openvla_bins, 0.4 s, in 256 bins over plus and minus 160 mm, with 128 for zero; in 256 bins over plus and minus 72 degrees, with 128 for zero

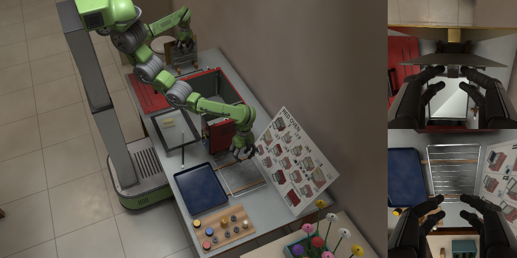R 222 121 1532, 8 71 70, 92 -32 21, 30, tips 18 -23 147, 18 23 147, -18 23 146, -18 -23 147. L -53 -494 2073, 0 55 84, 92 -32 21, 29, tips 18 22 147, 18 -22 147, -18 -22 147, -18 22 146. Base. Camera 1442, -5 -64 -77

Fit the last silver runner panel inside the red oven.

128 128 128 128 128 128 61 128 128 128 128 128 128 128 128 128 128 128 128 128 128 128 128 128 129 5 128 122 128 128 133 128 128 133 128 128 123 128 128 128 128
